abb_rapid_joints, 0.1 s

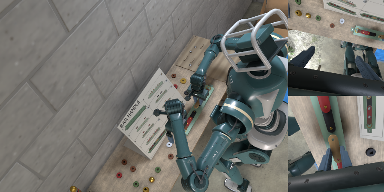R joints 65 12 -88 110 -114 95 6, 316 26 48, 0 1 -100, 100 0 0, 23. L joints 118 91 -84 136 -65 113 -130, 250 344 293, 0 0 -100, 0 -100 0, 110. Torso joints 359. Base. Camera -143 828 1493, 44 -39 -81, -83 -53 -19
T_ROB_R: MoveAbsJ [64.9,12.4,-87.6,109.9,-114.2,94.7,5.7], vmax, fine, tool0;
T_ROB_R: g_MoveTo 22.7;
T_ROB_L: MoveAbsJ [118.0,91.4,-84.1,135.8,-64.7,113.4,-130.2], vmax, fine, tool0;
T_ROB_L: g_MoveTo 110.0;
Set_torso [359.5];
Set_base [0.0,0.0,0.0];

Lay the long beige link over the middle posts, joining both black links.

T_ROB_R: MoveAbsJ [64.5,12.0,-88.0,109.3,-114.6,94.3,5.5], vmax, fine, tool0;
T_ROB_R: g_MoveTo 0.0;
T_ROB_L: MoveAbsJ [118.0,91.4,-84.1,135.8,-64.7,113.3,-130.2], vmax, fine, tool0;
Set_base [-0.1,0.0,0.0];
